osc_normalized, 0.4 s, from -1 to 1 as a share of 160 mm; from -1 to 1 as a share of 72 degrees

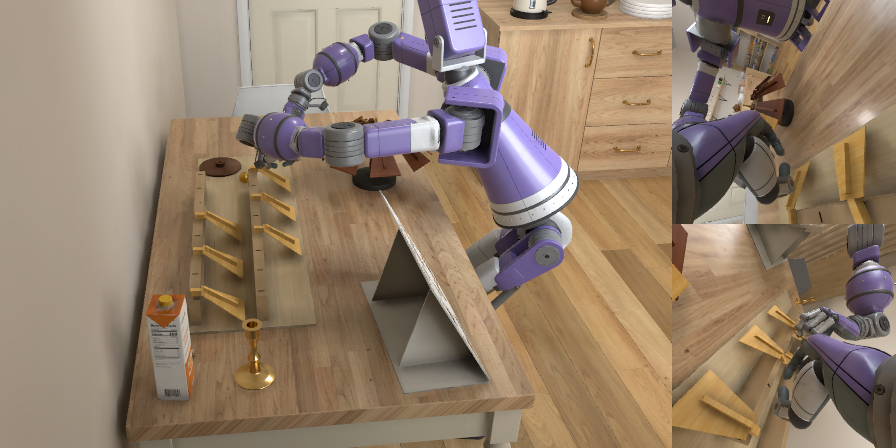R 611 -14 167, 56 16 -81, -29 96 -1, 5, tips 18 33 107, 18 62 108, 6 43 74, -10 40 66. L 577 97 170, 33 -48 -81, 82 57 -1, 5, tips 17 -32 106, 18 -62 108, 7 -43 74, -10 -40 66. Base. Camera 43 2035 1147, 16 -85 -50, -98 -19 1

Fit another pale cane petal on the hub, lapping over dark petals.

[0.000, 0.000, 0.000, 0.000, 0.000, 0.000, 0.89, 0.000, 0.000, 0.000, 0.000, 0.000, 0.000, 0.000, 0.000, 0.000, 0.000, 0.000, 0.000, 0.000, 0.000, 0.000, 0.000, 0.000, 0.000, 0.90, 0.000, 0.000, 0.000, 0.000, 0.000, 0.000, 0.000, 0.000, 0.000, 0.000, 0.000, 0.000, -0.127, 0.419, 0.001]
